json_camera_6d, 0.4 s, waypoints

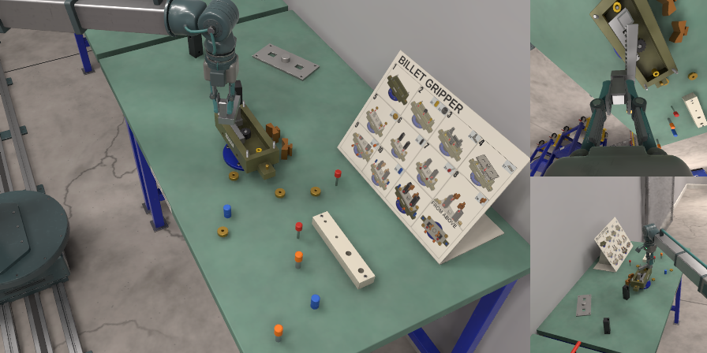R -98 -167 1307, -1 69 73, 99 11 -9, 18. Base. Camera 1027, 0 -69 -73
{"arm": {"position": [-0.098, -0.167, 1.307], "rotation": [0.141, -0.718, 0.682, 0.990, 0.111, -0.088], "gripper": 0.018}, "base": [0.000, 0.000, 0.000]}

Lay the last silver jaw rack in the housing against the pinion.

{"arm": {"position": [-0.029, -0.138, 1.313], "rotation": [-0.415, -0.661, 0.625, 0.910, -0.294, 0.293], "gripper": 0.009}, "base": [0.000, 0.000, 0.000]}
